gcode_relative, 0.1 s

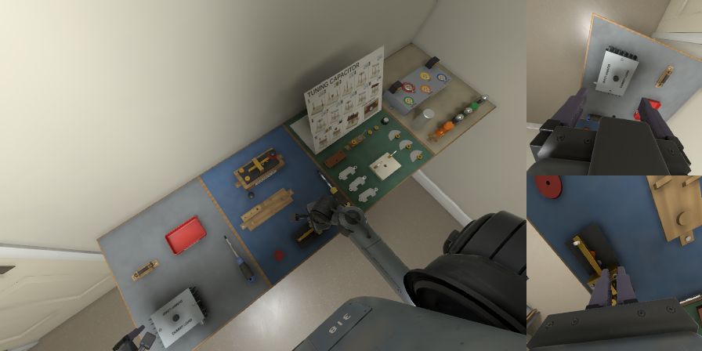R 223 -279 59, 0 0 -100, 94 -33 0, 15. L 221 325 219, 11 -9 -99, 99 14 10, 94. Base. Head -36 69. Camera 205 -33 955, 29 -22 -93, -59 -81 0

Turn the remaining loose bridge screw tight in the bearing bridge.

T1 G91 G1 X0.7 Y0.4 Z-0.1 A0.0 B0.0 C11.7 S14.7
